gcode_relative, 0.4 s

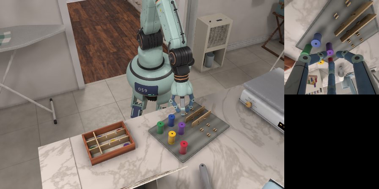R 370 256 117, 22 16 -96, 31 92 23, 27, tips 0 -22 147, 19 11 146, -19 11 147. Base. Camera 1156 312 882, -72 -22 -65, -28 96 -2

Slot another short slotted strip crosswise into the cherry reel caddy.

G91 G1 X-59.3 Y42.4 Z-3.4 A-6.0 B9.5 C-10.7 S27.2
